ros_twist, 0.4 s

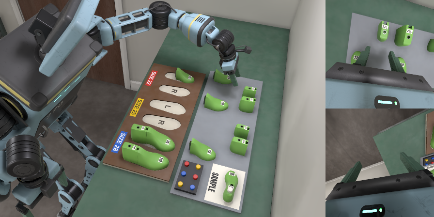R 401 -372 298, 0 0 -100, 0 100 0, 110. L 640 526 96, 41 7 -91, 16 -99 0, 53. Base. Camera 851 -580 1099, -31 59 -74, 88 47 0

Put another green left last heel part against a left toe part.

right_twist: {linear: {x: 0.000, y: 0.000, z: 0.000}, angular: {x: 0.00, y: 0.00, z: 0.00}}
right_gripper: {position: 0.110}
left_twist: {linear: {x: 0.150, y: 0.012, z: 0.003}, angular: {x: -0.01, y: 0.05, z: 0.00}}
left_gripper: {position: 0.053}
cmd_vel: {linear: {x: 0.000, y: 0.000}, angular: {z: 0.000}}
